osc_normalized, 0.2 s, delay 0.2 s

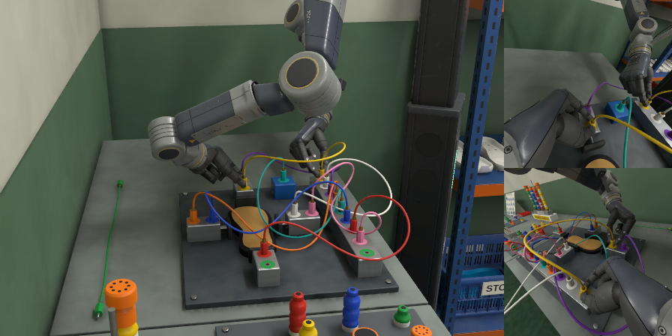R 108 166 68, -55 44 -71, 64 77 -1, 0, tips 14 37 123, 17 58 125, 7 45 62, -10 43 55, -23 42 51. L 255 284 70, -63 -33 -70, -51 86 6, 0, tips 13 -35 124, 17 -56 126, 6 -45 63, -10 -43 56, -22 -42 51. Base. Camera -232 1395 593, 35 -86 -38, -92 -38 0

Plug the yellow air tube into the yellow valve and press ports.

[0.051, -0.043, 0.077, 0.000, 0.000, 0.000, 0.89, 0.000, -0.017, 0.003, -0.004, 0.018, 0.002, 0.000, 0.000, 0.000, 0.000, 0.000, 0.000, 0.000, 0.000, 0.000, 0.058, 0.036, 0.078, 0.000, 0.000, 0.000, 0.89, 0.002, 0.018, 0.001, -0.002, -0.019, 0.002, 0.000, 0.000, 0.000, 0.000, 0.000, 0.000, 0.000, 0.000, 0.000, 0.000, 0.000, 0.000]
